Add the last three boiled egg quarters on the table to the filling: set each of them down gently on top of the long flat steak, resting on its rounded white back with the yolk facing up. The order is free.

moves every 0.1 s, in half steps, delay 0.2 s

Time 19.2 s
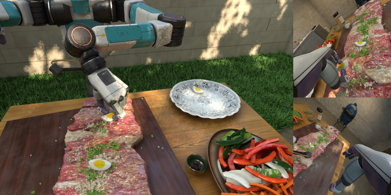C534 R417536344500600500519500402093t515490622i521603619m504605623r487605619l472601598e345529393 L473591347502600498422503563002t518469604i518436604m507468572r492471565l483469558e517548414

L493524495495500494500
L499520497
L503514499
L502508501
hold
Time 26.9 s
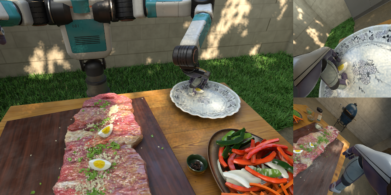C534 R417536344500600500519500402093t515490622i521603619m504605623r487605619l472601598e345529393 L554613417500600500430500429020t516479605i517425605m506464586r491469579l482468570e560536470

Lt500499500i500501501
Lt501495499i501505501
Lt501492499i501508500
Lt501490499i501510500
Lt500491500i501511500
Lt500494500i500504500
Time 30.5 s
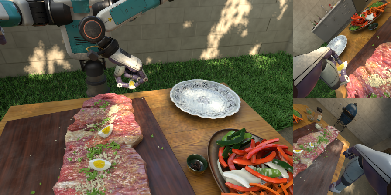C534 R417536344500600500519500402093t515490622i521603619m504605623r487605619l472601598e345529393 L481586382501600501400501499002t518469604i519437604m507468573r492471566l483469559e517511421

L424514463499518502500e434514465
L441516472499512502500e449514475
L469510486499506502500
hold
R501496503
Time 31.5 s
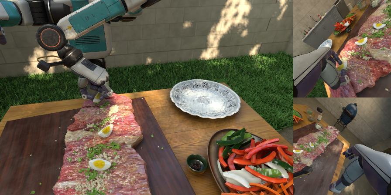C534 R417536344500600500519500402093t515490622i521603619m504605623r487605619l472601598e345529393 L460590372500600500401500515002t518469604i519437604m507468573r492471566l483469559e501514412

hold
hold
hold
L486510495497500493500
L476520489497500486500
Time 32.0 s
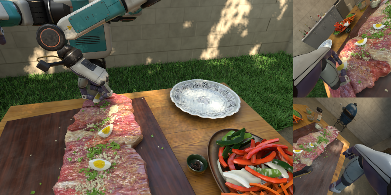C534 R417536344500600500519500402093t515490622i521603619m504605623r487605619l472601598e345529393 L460590371500600500401500515002t518469605i519437604m507468573r492471566l483469559e501514412

L476528489497500486500
L485530494498500489500
L492524497
L496516499499500497500
L499512502
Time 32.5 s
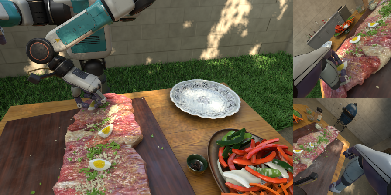C534 R417536344500600500519500402093t515490622i521603619m504605623r487605619l472601598e345529393 L455597369510599498402510515002t518469605i519437604m507468573r492471566l483469559e491519408

L502510501
Lt500497498i501506498m500500501r500499499
hold
hold
Lt499497499i500505499
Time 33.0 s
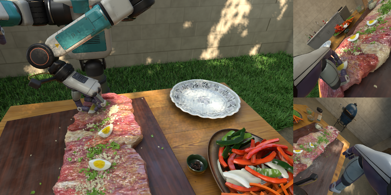C534 R417536344500600500519500402093t515490622i521603619m504605623r487605619l472601598e345529393 L455599368511599498402511515002t519469604i519437605m507468574r492471566l483469559e490520408

L499500502t501507509i498494510m500499504r499500503l501500502
Lt496526517i496472516m500497509r499499507l500499505
Lt496538516i497464512m500498509r499499505l500498510
L501506503t497541510i499462502m500497508r500499503
L499514504t499544502i501469494m500498505r500499503
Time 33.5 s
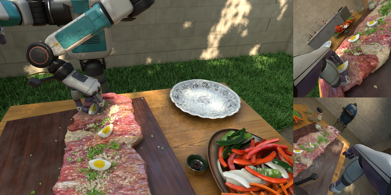C534 R417535344500600500519500402093t515490622i521603619m504605623r487605619l472601598e345529393 L455597368511599497402511515017t518475618i515420621m507465582r491470572l482469564e491519408

Lt496548494r500499503l500499504
L489516505t496549489i500499499l500499502
L488506507t496549486i500505502r500500502l500500502
L488490507t496546483i499505502
L491466506t497535483
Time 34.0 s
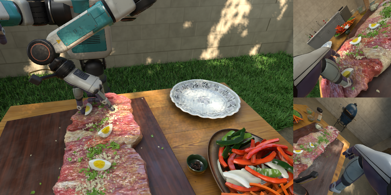C534 R418536344500600500519500402093t515490622i521603619m504605623r487605619l472601598e345529393 L457595368509600498402510514062t516506625i516394617m507464586r492468577l481468570e492518408

L501436503t500494502e504458515
L511422512t500483507i500501500e514448522
L520420524t500484505e522434532
L532428534t501489503e526428540
L540440541e538442540
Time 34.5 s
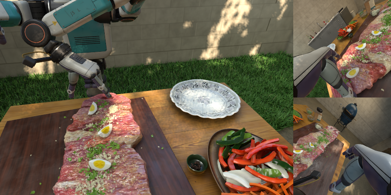C534 R417536344500600500519500402093t515490622i521603619m504605623r487605619l472601598e345529393 L458580371510599498402511515071t514516620i515397618m507464586r492468578l481468571e494507413

L535456538e538462533
L527470531t500499501e526468530
L515484517e511478520
L503494507
R500498500
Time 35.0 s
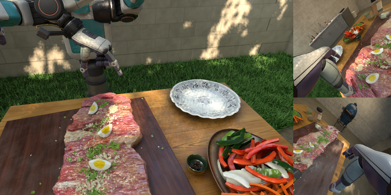C534 R417536344500600500519500402093t515490622i521603619m504605623r487605619l472601598e345529393 L466569380510599498402511516065t515511622i515397618m507464586r492468578l481468571e502495422

R501500498
hold
hold
hold
L499500502
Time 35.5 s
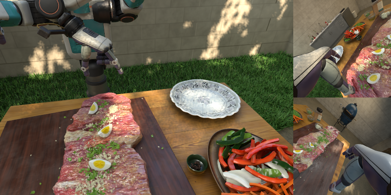C534 R417536344500600500520500402093t515490622i521603619m504605623r487605619l472601598e345529393 L466569380511599498402511515065t515510622i515397618m507464586r492468578l481468571e502495422

hold
hold
L499498502
hold
hold
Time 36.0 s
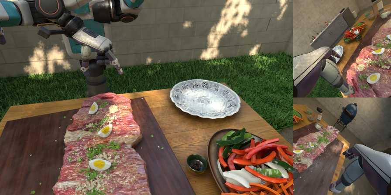C534 R417536344500600500519500402093t515490622i521603619m504605623r487605619l472601598e345529393 L466569380511599498402511515065t515510622i515397618m507464586r492468578l481468571e502495422

hold
hold
hold
hold
hold
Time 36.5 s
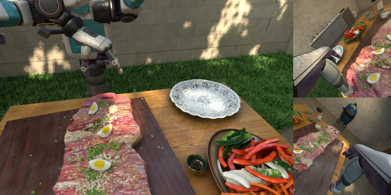C534 R417536344500600500519500402093t515490622i521603619m504605623r487605619l472601598e345529393 L466569380511599498402511515065t515510622i515397618m507464586r492468578l481468571e502495422

hold
hold
hold
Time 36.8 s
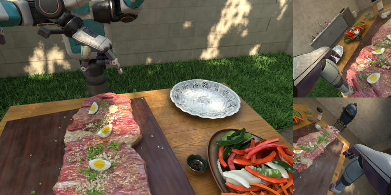C534 R417536344500600500519500402093t515490622i521603619m504605623r487605619l472601598e345529393 L466569380511599498402511515065t515510622i515397618m507464586r492468578l481468571e502495422

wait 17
R502498501
R500500500
hold
hold
R500498500
done
